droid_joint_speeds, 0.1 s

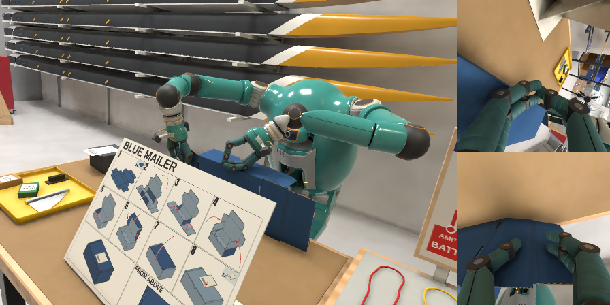R joints 109 56 -79 71 -71 98 -39, 551 -200 112, -29 5 -96, -20 -98 1, 40, tips 0 -29 145, 12 28 146, -12 28 147. L joints 96 60 -61 111 -111 51 34, 581 12 173, 47 -57 -68, 51 -45 73, 0, tips 0 12 143, 12 4 142, -12 5 141. Torso joints 400. Base. Camera 1250 510 465, -77 -57 -29, -62 78 10

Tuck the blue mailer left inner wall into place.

[-0.08, 0.19, 0.06, 0.28, 0.24, -0.16, 0.96, 0.68, 0.000, 0.000, 0.000, 0.000, 0.000, 0.000, 0.000, 0.000, 0.000, 0.00, 0.01, 0.00, 0.01, 0.00, 0.00, 0.00, 0.98, 0.000, 0.000, 0.000, 0.000, 0.000, 0.000, 0.000, 0.000, 0.000, 0.000, 0.000, 0.000, 0.00]
